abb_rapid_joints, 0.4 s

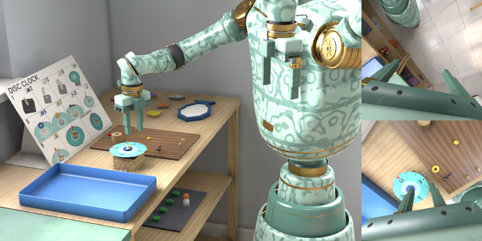R joints 58 41 -52 98 104 -125 -21, 504 -247 111, 1 0 -100, -95 -32 -1, 39. L joints 17 141 2 126 163 -85 49, 335 339 394, 0 0 -100, 0 100 0, 110. Torso joints 291. Base. Camera 1063 1480 825, -36 -86 -36, -92 40 -3
T_ROB_R: MoveAbsJ [58.0,40.9,-52.2,98.0,104.3,-124.7,-20.8], vmax, fine, tool0;
T_ROB_R: g_MoveTo 38.6;
T_ROB_L: MoveAbsJ [17.4,140.6,2.1,126.2,163.3,-84.8,49.4], vmax, fine, tool0;
T_ROB_L: g_MoveTo 110.0;
Set_torso [291.4];
Set_base [0.0,0.0,0.0];

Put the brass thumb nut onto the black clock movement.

T_ROB_R: MoveAbsJ [49.9,46.2,-45.6,105.5,104.6,-126.3,-64.0], vmax, fine, tool0;
T_ROB_L: MoveAbsJ [17.2,140.5,2.1,126.2,163.1,-84.6,49.4], vmax, fine, tool0;
Set_torso [292.3];
